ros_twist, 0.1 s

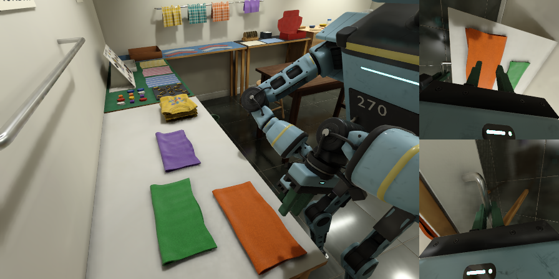R 371 -71 692, 59 -1 -81, -81 -1 -59, 12. L 464 83 902, 42 1 -91, 91 0 42, 33. Base. Camera 739 343 1349, -25 -79 -56, -94 33 -5

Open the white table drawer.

right_twist: {linear: {x: -0.029, y: 0.002, z: 0.000}, angular: {x: 0.02, y: -0.02, z: -0.04}}
right_gripper: {position: 0.009}
left_twist: {linear: {x: 0.000, y: 0.000, z: 0.000}, angular: {x: 0.00, y: 0.00, z: 0.00}}
left_gripper: {position: 0.033}
cmd_vel: {linear: {x: 0.000, y: 0.000}, angular: {z: 0.00}}
